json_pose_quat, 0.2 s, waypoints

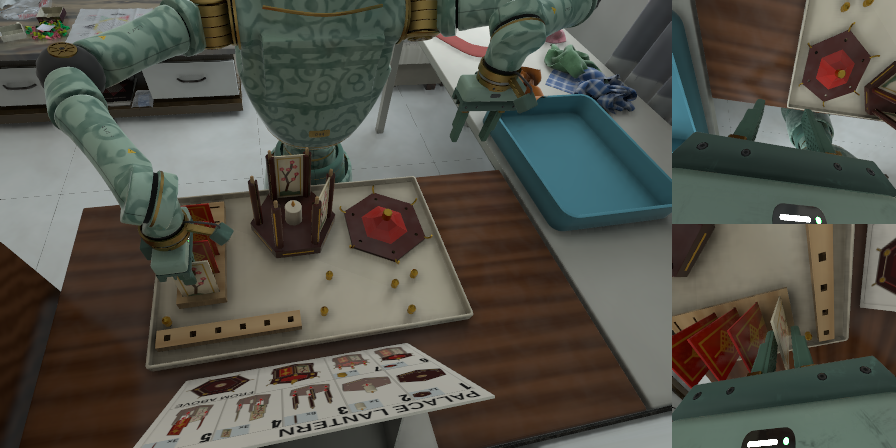R 596 -317 117, 0 1 -100, 100 -1 0, 20. L 438 255 249, 0 1 -100, -9 -100 -1, 52. Base. Camera 954 -164 721, -57 17 -80, 20 98 7
{"right": {"position": [0.596, -0.317, 0.117], "rotation": [0.004, -0.711, -0.703, -0.004], "gripper": 0.020}, "left": {"position": [0.438, 0.255, 0.249], "rotation": [0.004, -0.999, 0.044, -0.001], "gripper": 0.052}, "base": [0.000, 0.000, 0.000]}

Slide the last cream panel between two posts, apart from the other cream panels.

{"right": {"position": [0.594, -0.317, 0.112], "gripper": 0.000}}
